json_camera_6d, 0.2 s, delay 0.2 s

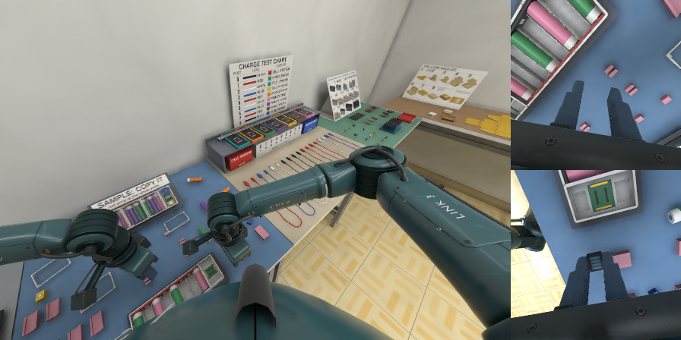R -63 238 475, 0 75 66, -64 -51 58, 17. L -281 262 438, 0 74 67, -94 -22 25, 30. Base. Head 0 41. Camera 564, 0 -75 -66
{"right": {"position": [-0.063, 0.238, 0.475], "rotation": [-0.772, 0.423, -0.475, -0.636, -0.510, 0.579], "gripper": 0.017}, "left": {"position": [-0.281, 0.262, 0.438], "rotation": [-0.332, 0.630, -0.702, -0.943, -0.220, 0.248], "gripper": 0.030}, "base": [0.000, 0.000, 0.000], "head": [0.000, 0.721]}

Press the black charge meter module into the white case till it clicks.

{"right": {"position": [-0.125, 0.264, 0.468], "rotation": [-0.767, 0.421, -0.483, -0.641, -0.513, 0.571], "gripper": 0.013}, "left": {"position": [-0.405, 0.273, 0.427], "rotation": [0.063, 0.663, -0.746, -0.998, 0.041, -0.048], "gripper": 0.030}, "base": [0.000, 0.000, 0.000], "head": [-0.002, 0.720]}
